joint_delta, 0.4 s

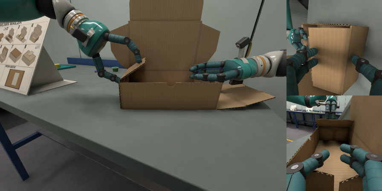R joints 56 47 -25 69 135 -76 0, 553 -131 78, -3 99 -15, 100 4 9, 20, tips 0 -18 145, 12 19 146, -12 19 146. L joints 74 58 -43 95 109 -65 -44, 528 72 96, 3 -74 -67, -4 67 -74, 65, tips 0 42 146, 12 -41 147, -12 -40 147. Torso joints 437. Base. Head 4 22. Camera 194 7 152, 93 6 -38, 6 -100 0

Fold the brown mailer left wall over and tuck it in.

R493489499478503490490503t500498501i500500500m500501501 L619462410487401402617496t500498500i500502500m500500501 T499 B500500500 E500499
